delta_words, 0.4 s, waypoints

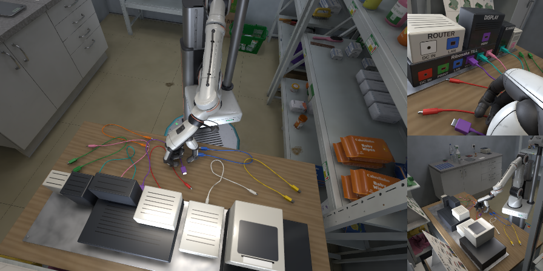R -45 785 389, 11 93 -34, -95 0 -32, 16, tips 24 40 154, 25 93 156, 9 62 106, -14 57 93, -30 56 84. Base. Camera 810, 5 82 57, 100 -5 0

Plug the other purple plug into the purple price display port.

R right 3 down 25 near 16 tipnear 2 tipright 1 open 1t500499500i500499500m500500500r500500500l500500501 B500500500
